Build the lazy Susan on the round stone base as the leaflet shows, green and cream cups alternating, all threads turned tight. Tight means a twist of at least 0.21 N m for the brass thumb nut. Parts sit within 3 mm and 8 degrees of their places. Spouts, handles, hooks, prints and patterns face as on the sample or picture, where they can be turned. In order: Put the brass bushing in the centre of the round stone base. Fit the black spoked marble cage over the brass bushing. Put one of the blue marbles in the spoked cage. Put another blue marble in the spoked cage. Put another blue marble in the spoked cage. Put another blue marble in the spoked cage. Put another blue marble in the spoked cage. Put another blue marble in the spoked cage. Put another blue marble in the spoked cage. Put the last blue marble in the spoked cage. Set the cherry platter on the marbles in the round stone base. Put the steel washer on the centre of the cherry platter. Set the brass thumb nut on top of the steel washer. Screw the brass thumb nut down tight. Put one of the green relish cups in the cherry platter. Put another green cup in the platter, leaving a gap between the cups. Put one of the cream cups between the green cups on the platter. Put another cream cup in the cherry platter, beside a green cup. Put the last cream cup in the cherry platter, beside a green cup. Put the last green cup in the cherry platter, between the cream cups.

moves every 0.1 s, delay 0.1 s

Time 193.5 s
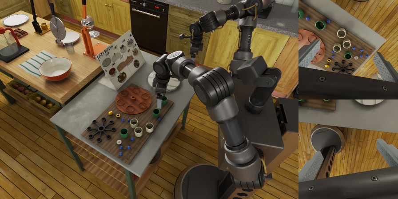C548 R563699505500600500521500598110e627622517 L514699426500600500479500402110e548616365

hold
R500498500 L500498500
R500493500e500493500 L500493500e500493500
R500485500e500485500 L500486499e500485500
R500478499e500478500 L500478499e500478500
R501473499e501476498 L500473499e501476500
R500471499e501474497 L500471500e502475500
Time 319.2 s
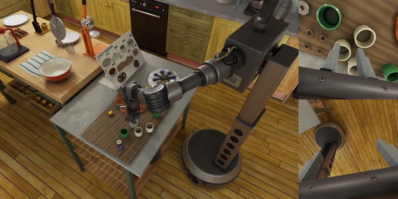C548 R656664610500600500568500573110e716587587 L473764431500600500538499592033e506662393

L471500449499505500500
L472502452500504500500
L476507457500503501500
L481512466
L489515480
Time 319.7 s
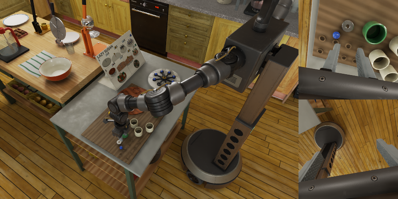C548 R656664610500600500568500573110e716587587 L459765407500600501545499589033e508663390

L495515492
L500510500500501500500e496501506
hold
hold
L500500499
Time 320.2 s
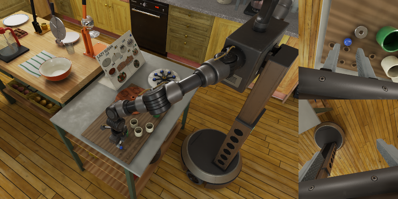C548 R656664610500600500568500573110e716587587 L456771403500600500546499589033e506665393

L500500499
L500504500
L500511500
L500519500
L500524500
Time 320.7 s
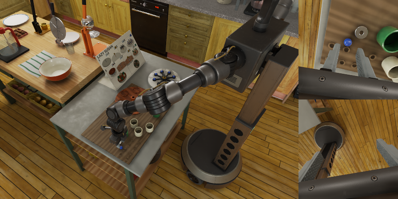C548 R656664610500600500568500573110e716587587 L456772402500600500546500589033e506666394

L500524500
L500519500
L501511500
hold
L500500500
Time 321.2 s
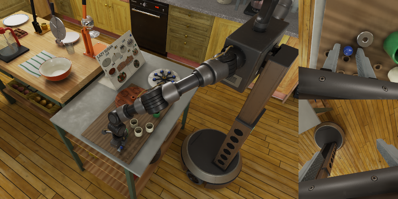C548 R656664610500600500568500573110e716587587 L456782402500600500546499589033e504671399

hold
L500500500500500500483
L500500500
hold
hold
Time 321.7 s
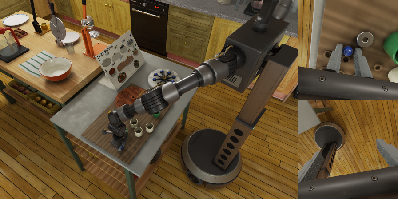C548 R656664610500600500568500573110e716587587 L456782402500600500546500589019e504671399

hold
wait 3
L500492500
L500482501
L503469506
L507462514
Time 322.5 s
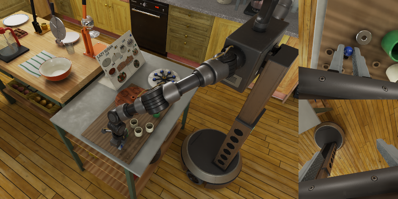C548 R656664610500600500568500573110e716587587 L456778403500600500546500589018e504669397

L513465528
L518475541
L522488550
L523496553
L524500556
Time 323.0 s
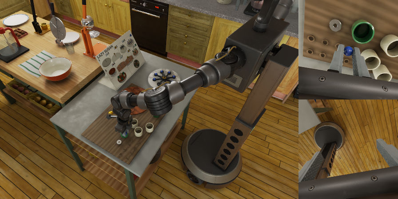C548 R656664610500600500568500573110e716587587 L464766419500600500546500589018e507663391

L524501556e487500520
L524501556e486500524
L524500555500500500500e485500528
L525500555e485502531
L524501555e485502534
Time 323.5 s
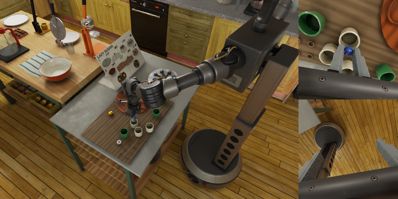C548 R656664610500600500568500573110e716587587 L475766446500600500546500589018e502663401

L524501555e485505538
L524501555e486504540
L524500555
L524500555
L524500555
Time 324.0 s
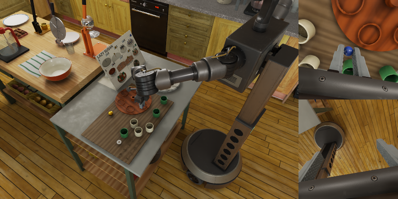C548 R656664610500600500568500573110e716587587 L487766473500600500546500589018e495664419

L524501555
L524501555
L524500555e499504556
L524500555e502503557
L524500555e505503557
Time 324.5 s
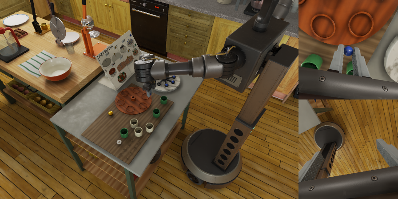C548 R656664610500600500568500573110e716587587 L499767499500600500546500589018e492667444

L524501554
L524500554
L524502554
L523504552
L520509544
